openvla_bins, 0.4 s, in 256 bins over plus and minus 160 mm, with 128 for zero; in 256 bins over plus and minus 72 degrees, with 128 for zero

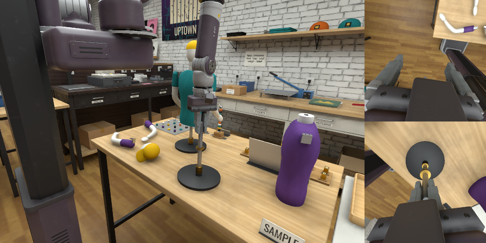R 67 28 704, -2 95 31, 95 -8 30, 16. L -543 -361 1034, -2 95 30, 70 22 -68, 94. Base. Camera 441, 2 -95 -30

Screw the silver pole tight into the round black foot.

128 128 128 126 215 155 0 128 128 128 128 128 128 255 128 128 128
